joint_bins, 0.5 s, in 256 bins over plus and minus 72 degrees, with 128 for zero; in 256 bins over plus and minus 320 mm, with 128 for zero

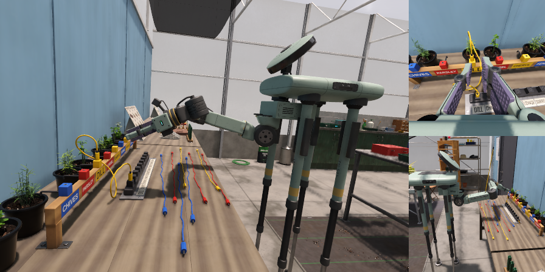R joints 15 102 -81 103 40 -97 -93, 831 275 1039, 88 -9 -46, -10 -99 0, 19. Torso joints 612. Base. Camera 682 1023 1174, -14 -98 -16, -99 13 8

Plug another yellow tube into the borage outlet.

123 139 135 120 183 109 148 41 128 128 128 128
